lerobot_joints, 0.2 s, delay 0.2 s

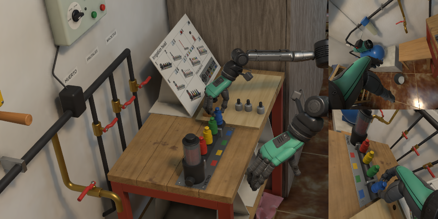R joints 19 46 -10 93 55 -63 -13, 535 -343 855, 1 0 -100, 93 36 1, 22, tips 14 29 123, 24 67 125, 7 66 125, -10 40 62, -21 39 56. L joints 54 86 -36 132 67 -81 55, 427 305 1075, -1 0 -100, -99 -17 1, 96, tips 15 12 123, 21 -106 124, 4 -106 125, -13 -107 122, -28 -104 102. Torso joints 284. Base. Camera 594 1346 1970, 7 -84 -54, -99 -1 -11
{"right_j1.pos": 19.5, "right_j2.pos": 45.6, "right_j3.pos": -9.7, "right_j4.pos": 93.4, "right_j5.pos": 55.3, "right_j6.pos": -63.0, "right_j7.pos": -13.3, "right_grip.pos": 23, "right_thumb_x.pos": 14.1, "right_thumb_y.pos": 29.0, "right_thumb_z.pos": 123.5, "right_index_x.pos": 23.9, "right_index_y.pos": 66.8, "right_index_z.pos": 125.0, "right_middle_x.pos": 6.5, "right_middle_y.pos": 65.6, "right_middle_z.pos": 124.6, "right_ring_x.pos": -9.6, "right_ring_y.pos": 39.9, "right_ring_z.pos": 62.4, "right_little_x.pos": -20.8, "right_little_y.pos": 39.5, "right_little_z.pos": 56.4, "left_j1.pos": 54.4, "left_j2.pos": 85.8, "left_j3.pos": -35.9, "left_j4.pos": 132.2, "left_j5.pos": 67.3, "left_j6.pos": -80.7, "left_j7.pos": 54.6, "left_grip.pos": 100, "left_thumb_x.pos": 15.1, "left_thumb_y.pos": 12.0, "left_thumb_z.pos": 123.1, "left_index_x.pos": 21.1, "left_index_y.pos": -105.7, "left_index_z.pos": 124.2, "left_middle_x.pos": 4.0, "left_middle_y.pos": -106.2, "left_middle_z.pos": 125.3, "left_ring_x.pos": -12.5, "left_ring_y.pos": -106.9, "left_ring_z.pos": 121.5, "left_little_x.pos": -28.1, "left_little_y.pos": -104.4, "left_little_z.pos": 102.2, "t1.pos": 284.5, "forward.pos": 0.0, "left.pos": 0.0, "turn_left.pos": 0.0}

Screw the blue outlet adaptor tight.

{"right_j1.pos": 19.1, "right_j2.pos": 33.2, "right_j3.pos": -11.7, "right_j4.pos": 101.9, "right_j5.pos": 9.4, "right_j6.pos": -80.7, "right_j7.pos": 46.2, "right_grip.pos": 7, "right_thumb_x.pos": 17.3, "right_thumb_y.pos": 47.1, "right_thumb_z.pos": 118.5, "right_index_x.pos": 22.1, "right_index_y.pos": 56.0, "right_index_z.pos": 123.0, "right_middle_x.pos": 6.3, "right_middle_y.pos": 56.9, "right_middle_z.pos": 121.7, "right_ring_x.pos": -9.6, "right_ring_y.pos": 40.1, "right_ring_z.pos": 58.3, "right_little_x.pos": -20.8, "right_little_y.pos": 40.1, "right_little_z.pos": 53.4, "left_j1.pos": 54.4, "left_j2.pos": 85.7, "left_j3.pos": -35.9, "left_j4.pos": 132.1, "left_j5.pos": 67.2, "left_j6.pos": -80.7, "left_j7.pos": 54.5, "left_grip.pos": 100, "left_thumb_x.pos": 15.1, "left_thumb_y.pos": 12.0, "left_thumb_z.pos": 123.1, "left_index_x.pos": 21.1, "left_index_y.pos": -105.7, "left_index_z.pos": 124.2, "left_middle_x.pos": 4.0, "left_middle_y.pos": -106.2, "left_middle_z.pos": 125.3, "left_ring_x.pos": -12.5, "left_ring_y.pos": -106.9, "left_ring_z.pos": 121.5, "left_little_x.pos": -28.1, "left_little_y.pos": -104.4, "left_little_z.pos": 102.2, "t1.pos": 284.6, "forward.pos": 0.0, "left.pos": 0.0, "turn_left.pos": 0.0}
